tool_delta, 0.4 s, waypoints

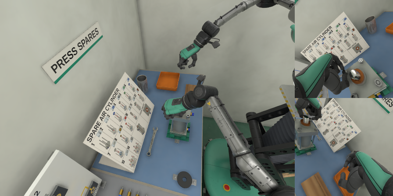R 173 500 657, 0 100 -1, -98 0 -18, 8, tips 17 30 106, 18 64 108, 6 44 74, -10 40 66, -21 39 60. L 64 543 373, 0 100 2, 95 1 -33, 5, tips 17 -33 106, 18 -61 108, 7 -44 74, -10 -40 65, -21 -39 59. Base. Camera 729, -7 74 67, 100 10 0

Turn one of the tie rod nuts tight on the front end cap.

R500500500500500500499t500500500i500500500m500499500r500500500l500500499 L500501500499499478495t501494497i501507497m500500497r500500498l501500498 B500500500
